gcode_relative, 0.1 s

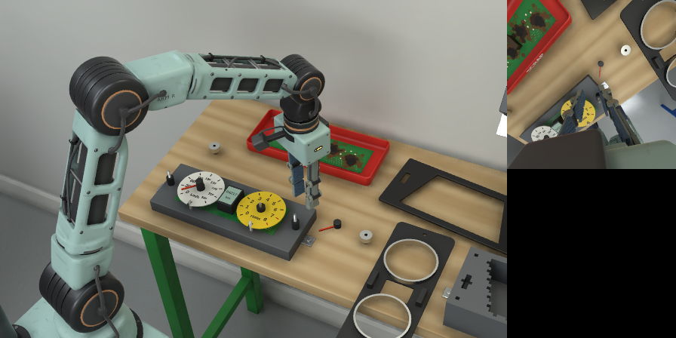R 471 -150 69, -1 0 -100, -33 -94 0, 33. Base. Camera -358 -755 1163, 53 47 -70, 59 -80 -9

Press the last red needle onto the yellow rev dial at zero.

G91 G1 X7.7 Y-12.8 Z-7.8 A0.0 B0.0 C-4.1 S32.7
